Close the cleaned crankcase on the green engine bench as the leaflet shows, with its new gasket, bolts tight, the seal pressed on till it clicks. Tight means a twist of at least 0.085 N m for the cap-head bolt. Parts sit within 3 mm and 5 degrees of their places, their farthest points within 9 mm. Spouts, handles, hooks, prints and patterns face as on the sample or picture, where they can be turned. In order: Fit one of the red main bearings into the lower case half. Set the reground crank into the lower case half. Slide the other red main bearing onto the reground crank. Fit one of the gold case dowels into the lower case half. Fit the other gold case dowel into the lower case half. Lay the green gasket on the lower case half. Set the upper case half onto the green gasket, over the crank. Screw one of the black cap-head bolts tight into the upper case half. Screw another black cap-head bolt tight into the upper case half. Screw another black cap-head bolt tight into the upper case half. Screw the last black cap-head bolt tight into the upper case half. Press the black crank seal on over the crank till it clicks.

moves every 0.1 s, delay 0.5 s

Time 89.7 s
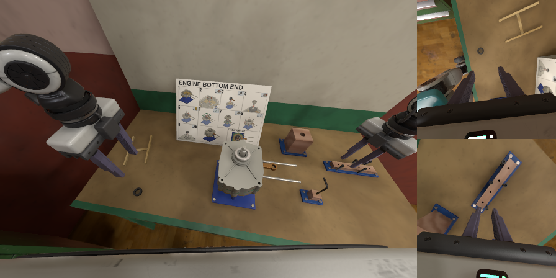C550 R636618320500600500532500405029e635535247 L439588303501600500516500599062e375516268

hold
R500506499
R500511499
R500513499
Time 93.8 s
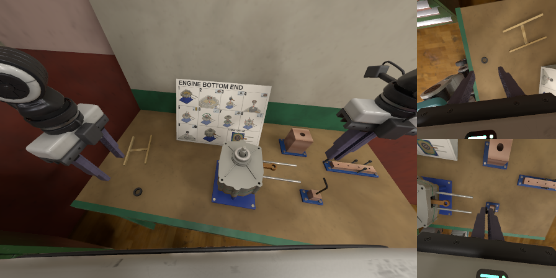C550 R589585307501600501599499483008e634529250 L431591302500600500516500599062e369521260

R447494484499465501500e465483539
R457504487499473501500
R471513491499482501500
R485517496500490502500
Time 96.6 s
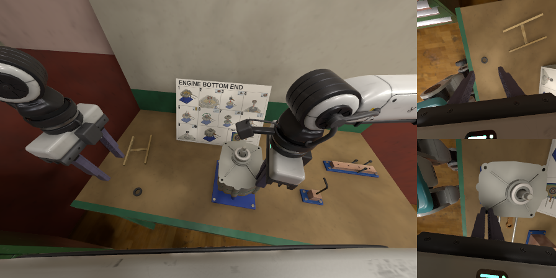C550 R536594291500600500531500595008e611525288 L431590302500600500516500599062e369521259

R500501500500558500500
R500501500500558500500
R500501500500558500500e499495499
R499501500500558499500
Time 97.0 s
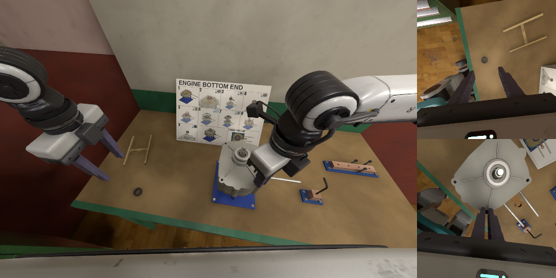C550 R536594292500600500592500540008e610524288 L431591302500600500516500599062e369521260

R499501500500558499500
R499501500501558500500
R499501500501559500500e500495499
R499501500500559500500
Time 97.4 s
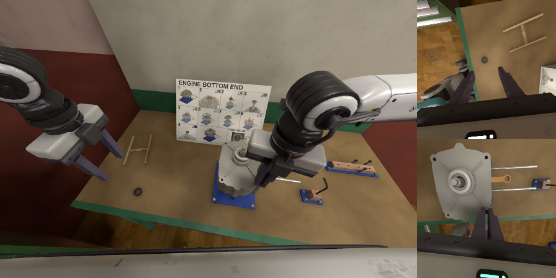C550 R536594292500600500589500454008e611523287 L431591302500600500516500599062e369521260

R499501501500558500500
R499501501501558500500e498494500
R499501501501558500500
R499501501500558500500
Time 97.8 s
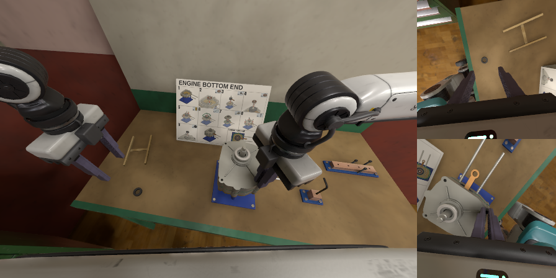C550 R536594291500600500519500402008e610521287 L431591302500600500516500599062e369521260

R500501501500558500500e497494499
R500501501501558499500
R500501501501558499500
R500501501500559500500
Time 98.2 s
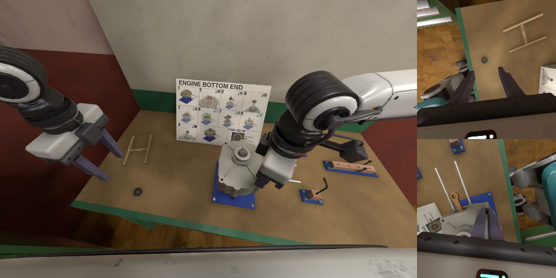C550 R536594291500600500435500424008e610519287 L431590302500600500516500599062e369521260

R500501501500559500500e498494499
R500501501501558499500
R500501501501558499500
R500501501500554499510
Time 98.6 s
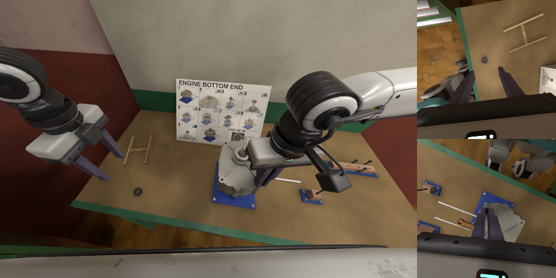C550 R536594291500600500400500503008e610516286 L431591302500600500516500599062e369521260

R500500501500533500509
R500499501500511500500
hold
hold
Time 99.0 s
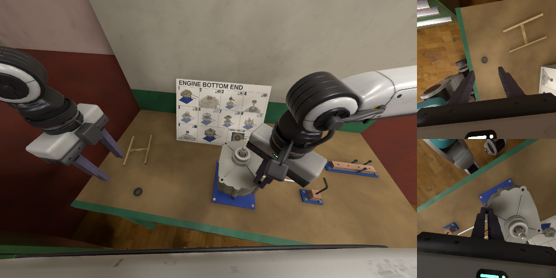C550 R536594291500600500440500580008e610514286 L431591302500600500516500599062e369521260

R500499500
hold
hold
hold
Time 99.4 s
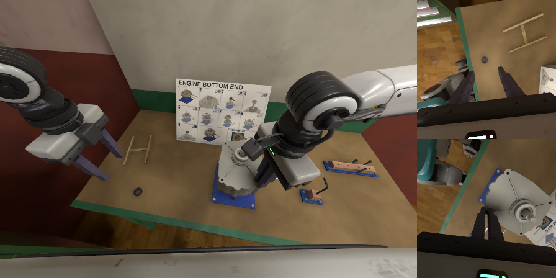C550 R536594291500600500477500597014e609514286 L431591302500600500516500599062e369521260

R500500499500476500500e499498500
R500499499500451500500
R500499499500443500500
R501500500500442500500
R501500500500442500500e501504500
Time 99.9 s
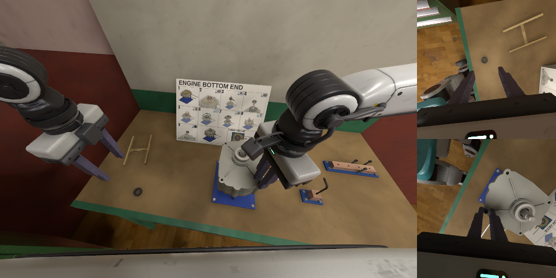C550 R536594292500600500477500597017e609513286 L431591302500600500516500599062e369521259

R500501500499442500500
R499500500499442500500
R500500501500442501500e500504500
R500500500500442501500
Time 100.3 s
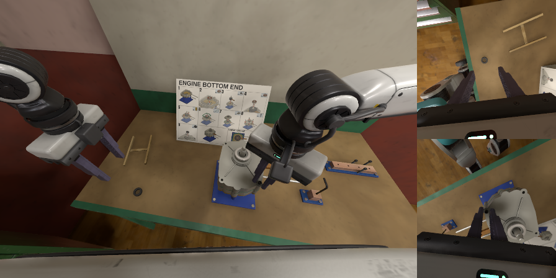C550 R536594291500600500419500559017e609515286 L431591302500600500516500599062e369521259

R500500500500442500500
R500500500500442500500
R500500500499442500500e502502500
R500500500499442500500
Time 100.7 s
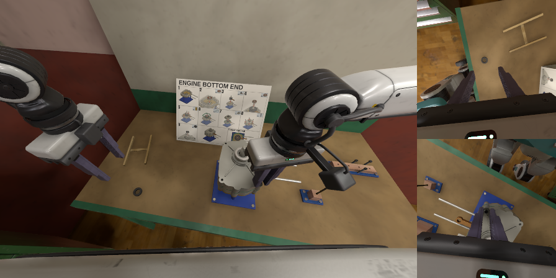C550 R536594291500600500403500474017e610517287 L431590302500600500516500599062e369521259

R500500500500442500500
R500500500500442501500
R500500500499442501500e502503499
R500500500499442500500
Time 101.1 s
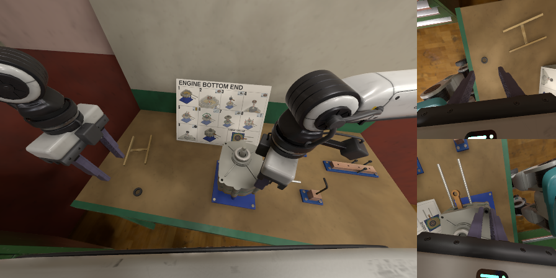C550 R536594291500600500460500409017e610519287 L431591302500600500516500599062e369521259

R500500500500442500500
R500501500500442500500e499503501
R500500500500442500500
R500500500500442500500
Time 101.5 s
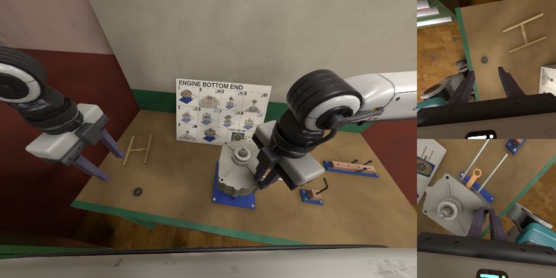C550 R536594291500600500546500411017e610521287 L431590302500600500516500599062e369521259

R500500500500442500500e499504501
R500500500500442500500
R500500500499442500500
R500501500499442500500e499502501
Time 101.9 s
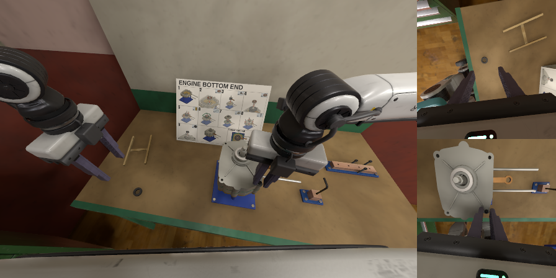C550 R536594291500600500598500480017e610523287 L431590302500600500516500599062e369521259

R500501500500446500500
R500501500500467500500
R500500500500489500500
hold
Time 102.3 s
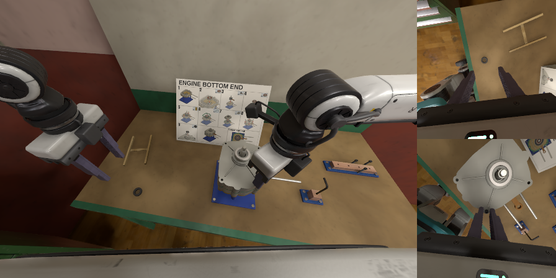C550 R536594291500600500577500564017e611525288 L431590302500600500516500599062e369521260

R500500500
R500500500500501500484
hold
hold
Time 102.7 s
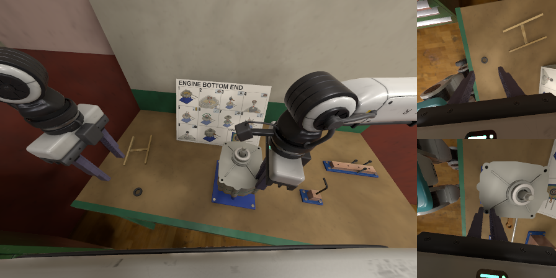C550 R536594291500600500524500597017e610526288 L431591302500600500516500599062e369521260

hold
hold
hold
R500500500500504500500
R500500500500524500500
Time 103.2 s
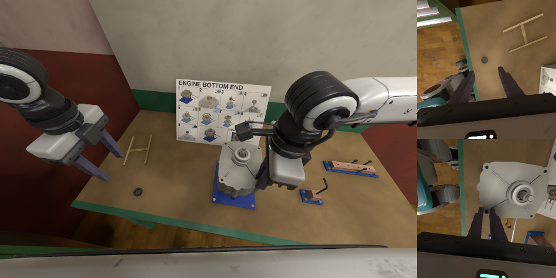C550 R536594291500600500525500597011e610526288 L431591302500600500516500599062e369521260

R500500500500546500500e500496499
R500500500500556500500
R500500500500558500500
R500500500501558500500e500495499
R500500500501558499500
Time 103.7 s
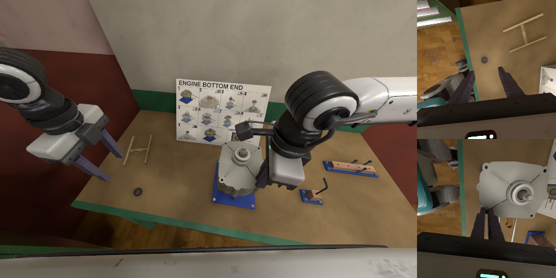C550 R536594291500600500527500596009e610526288 L431591302500600500516500599062e369521260

R500500500500558499500
R500500500500558500500e501496499
R500500500500558500500
R500501500500558500500
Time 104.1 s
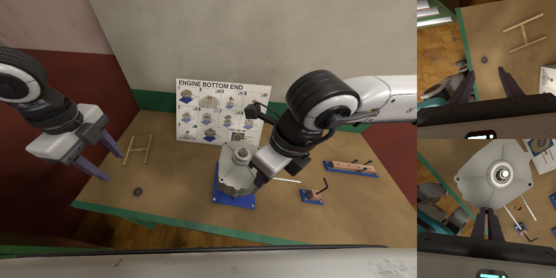C550 R536594291500600500587500548009e611525288 L431590302500600500516500599062e369521259

R500501500500558500500e499494499
R500501500500558500500
R500501500500558499500
R500501500500558499500
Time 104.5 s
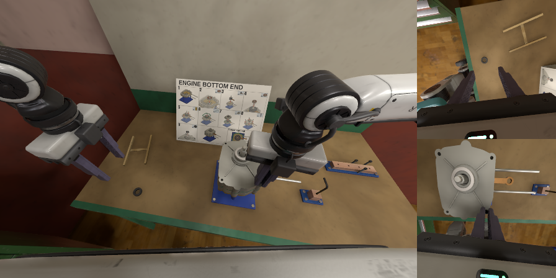C550 R536594291500600500593500462009e610523287 L431590302500600500516500599062e369521259

R500501500501557500500e498494499
R500501500501557500500
R500501500500558500500
R500501500500558500500
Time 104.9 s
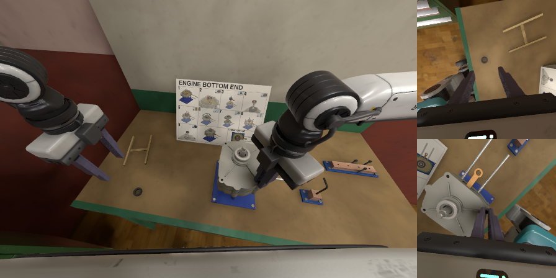C550 R536594292500600500529500404009e611521287 L431591302500600500516500599062e369521260

R500501500500558499500e498493500
R500501500500558499500
R500501500501558499500
R500501500501558499500
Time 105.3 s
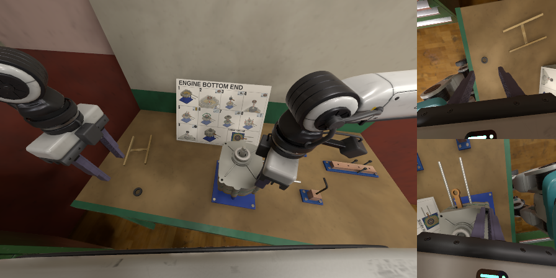C550 R536594291500600500444500417009e610519287 L431591302500600500516500599062e369521260

R500501500500558500500e498494499
R500501500500558500500
R500501500500558499500
R500501500500554499510
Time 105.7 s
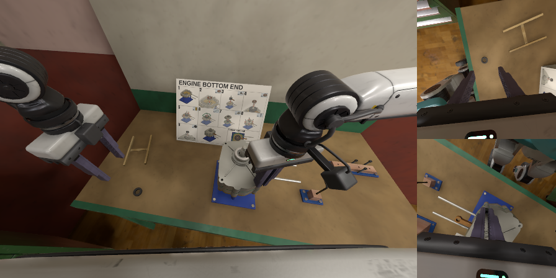C550 R536594291500600500400500492009e610517286 L431590302500600500516500599062e369521260

R500500500500533500508
R500500500500511500500
hold
hold
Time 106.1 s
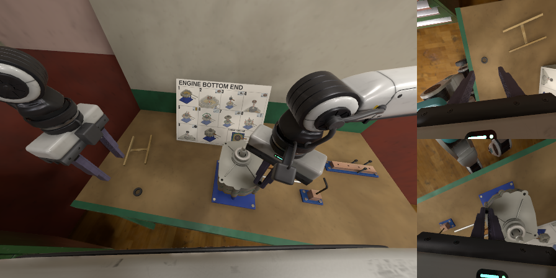C550 R536594291500600500431500573009e610515286 L431591302500600500516500599062e369521260

hold
hold
hold
hold
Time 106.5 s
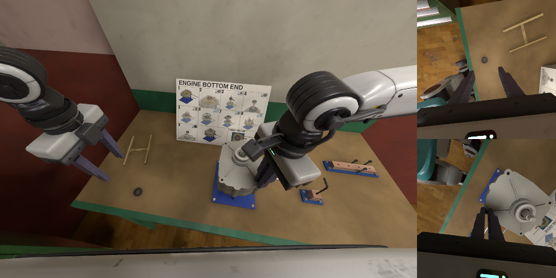C550 R536594291500600500477500597009e609514286 L431591302500600500516500599062e369521259

hold
R500499501500475500500e499499500
R500498501500450500500
R500499500500443500500
R501500500499442500500e502503500
R501500500499442500500
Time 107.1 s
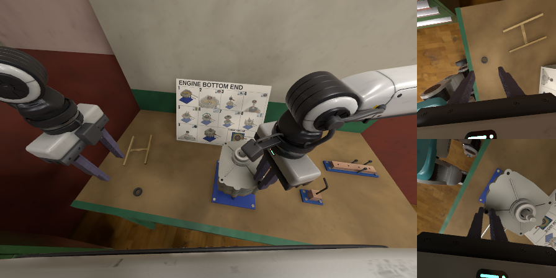C550 R536594291500600500476500597017e609514286 L431591302500600500516500599062e369521259

R500500500500442501500
R499500500500442501500
R500500500500442500500e501503501
R500500500500442500500
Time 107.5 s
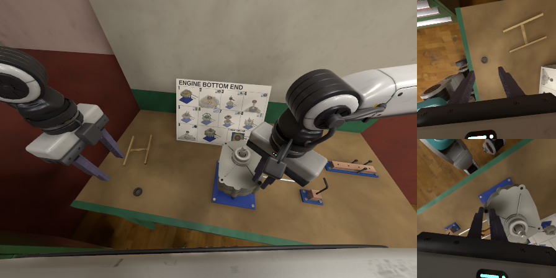C550 R536594292500600500434500575017e610515286 L431591302500600500516500599062e369521260

R500500500500442500500
R500500500500442500500e500504501
R500500500499442500500
R500500500499442500500
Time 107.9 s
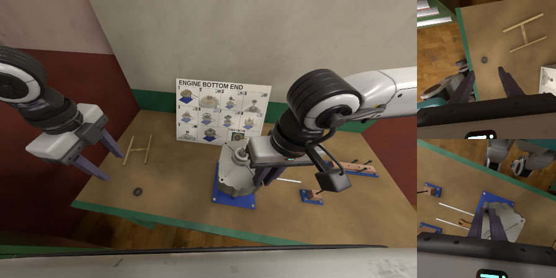C550 R536594291500600500401500484017e610518286 L431590302500600500516500599062e369521260

R500501500499442501500e500505500
R500500500500442501500
R500500500500442500500
R500500500500442500500e498502501
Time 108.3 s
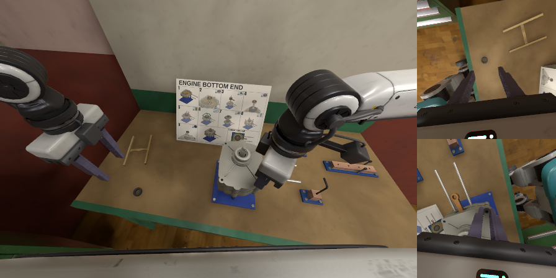C550 R536594292500600500450501413017e610519287 L431591302500600500516500599062e369521259

R500500501499442500500
R500500500499442500500
R500500500500442501500e501503499
R500500500500442501500
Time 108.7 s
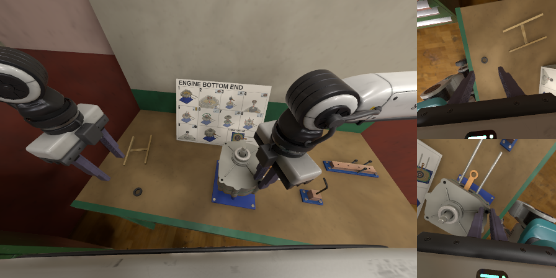C550 R536594292500600500526500403017e611522287 L431591302500600500516500599062e369521259

R500500500500442500500
R500500500500442500500e499502501
R500500500500442500500
R500501500500442500500
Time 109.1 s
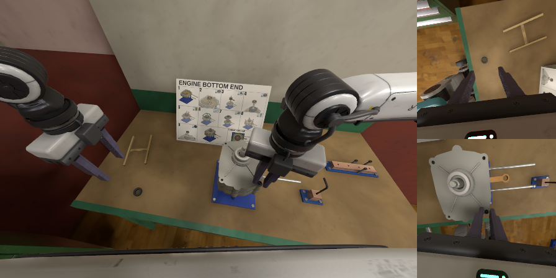C550 R536594292500600500595500470017e610524288 L431591302500600500516500599062e369521260

R500502500500446500500
R500501500500466500500
hold
hold
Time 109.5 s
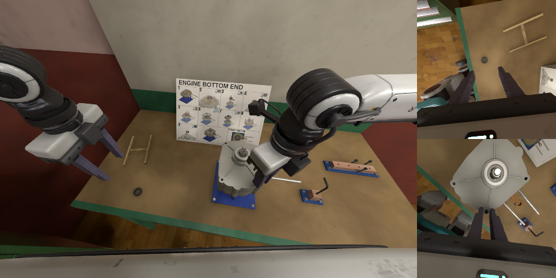C550 R536594292500600500583500556017e611525287 L431590302500600500516500599062e369521259

hold
R500500500500500500484
hold
hold
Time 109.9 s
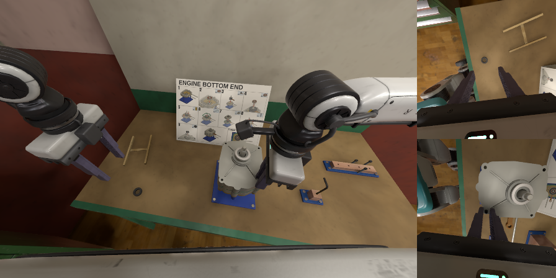C550 R536594292500600500527500596017e611527288 L431590302500600500516500599062e369521259

hold
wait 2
R500500501500513500500e501495499
R500500501500537500500
R500500501500553500500
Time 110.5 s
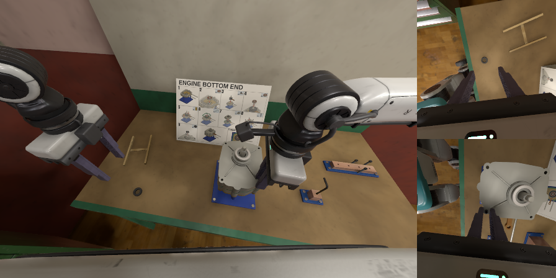C550 R536594292500600500523500597011e611527288 L431590302500600500516500599062e369521259

R500500500500558499500
R500500500500558499500e498494501
R500500500500558500500
R500500500501558500500
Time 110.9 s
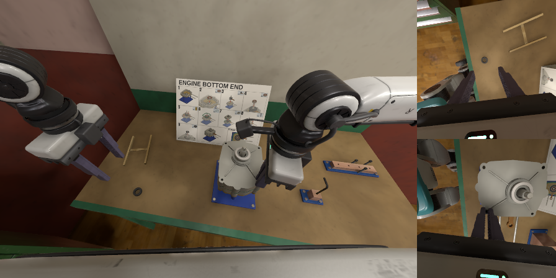C550 R536594292500600500538500592008e611526288 L431590302500600500516500599062e369521260

R500500500501558500500e499495499
R500500500500558500500
R500500500500558500500
R500500500500558500500
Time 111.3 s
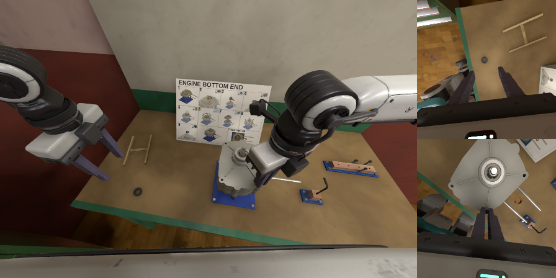C550 R536594291500600500596500529008e610525288 L431590302500600500516500599062e369521259

R500500500500558499500e500494500
R500500500500558499500
R500500501500558499500
R500500501501558500500e499494499
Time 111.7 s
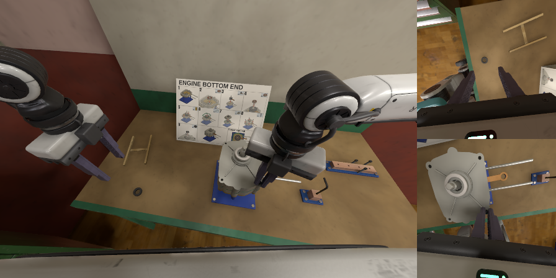C550 R536594292500600500588500453008e611523287 L431590302500600500516500599062e369521260

R500500501501558500500
R500500501501558499500
R500500501501559499500
R500500501501559500500e498494499
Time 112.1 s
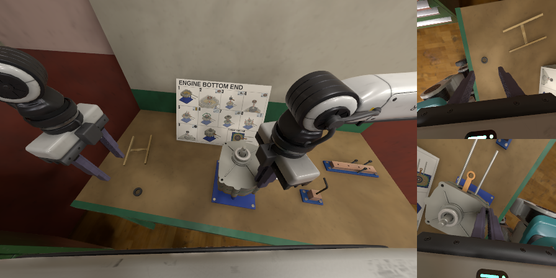C550 R536594291500600500508500400008e611522287 L431590302500600500516500599062e369521260

R500500501501558500500
R500500501501558499500
R500500501501558499500e498493500
R500500501501558499500
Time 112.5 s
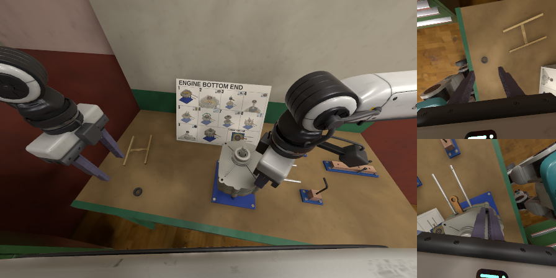C550 R536594291500600500427500431008e610520287 L431591302500600500516500599062e369521260

R500500501501558499500
R500500501501558499500e499494500
R500500501500558500500
R500500501500544500510
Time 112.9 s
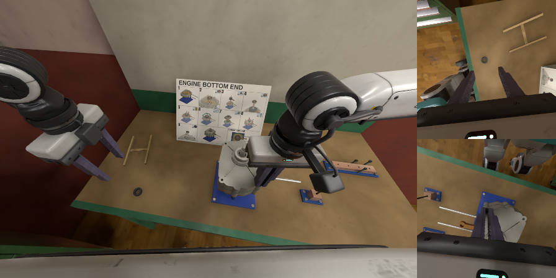C550 R536594291500600500401500514008e610518287 L431591302500600500516500599062e369521260

R501499501500521499509
hold
hold
hold
